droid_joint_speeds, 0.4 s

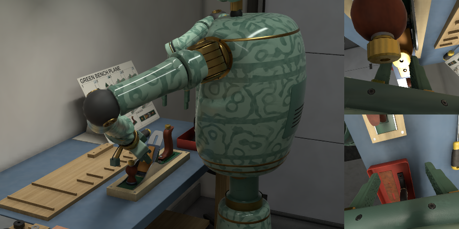R joints 102 47 -111 131 109 -88 20, 373 -177 1073, 1 1 -100, 100 0 1, 80. L joints 70 59 -109 120 97 -27 116, 346 114 968, -1 -71 -70, 90 -31 31, 29. Torso joints 458. Base. Camera -453 1501 1616, 43 -85 -30, -89 -45 0

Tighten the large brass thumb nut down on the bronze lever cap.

[0.00, 0.01, 0.00, 0.01, 0.00, 0.00, 0.00, 0.27, -0.08, 0.01, 0.10, 0.00, -0.01, -0.07, -0.49, 0.60, 0.000, 0.000, 0.000, 0.000]
